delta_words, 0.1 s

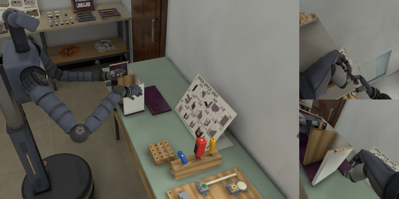R -84 1028 1311, 12 94 32, 59 -33 74, 8, tips 15 31 124, 15 63 125, 6 44 74, -10 41 66, -22 39 60. L -172 971 1461, 48 -33 -81, -85 5 -52, 0, tips 18 -35 106, 19 -54 107, 7 -44 69, -10 -41 61, -21 -40 56. Base. Camera 2086, 0 63 78, 100 -1 0

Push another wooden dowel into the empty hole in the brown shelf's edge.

R right 0 open 1t500501500i500500500m500500500l500500500 L down 3t500499499i500501499m500500501r500500501l500500500 B500500500
